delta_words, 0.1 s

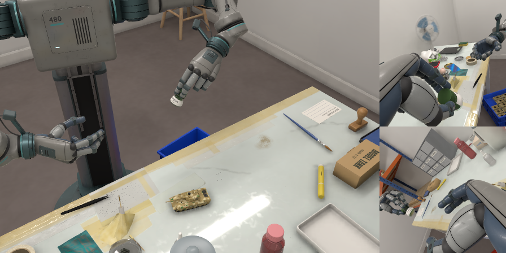R -256 624 762, 62 2 78, 76 21 -61, 54, tips 15 13 122, 24 82 123, 6 82 123, -9 31 78, -18 32 70. L -25 591 881, -52 84 -17, 20 31 93, 21, tips 15 -28 122, 24 -63 123, 7 -65 122, -8 -29 65, -17 -31 56. Camera 1565, 0 63 78, 100 1 0

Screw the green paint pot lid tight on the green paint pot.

R right 17 down 11 away 10 tipaway 16 cw 1 tipright 2 open 1t500499500i500501500m500501500r500500499l501500500 L left 37 up 20 near 16 ccw 7 tipleft 7 close 15t501485496i499507499m500506498r500500499l500500501
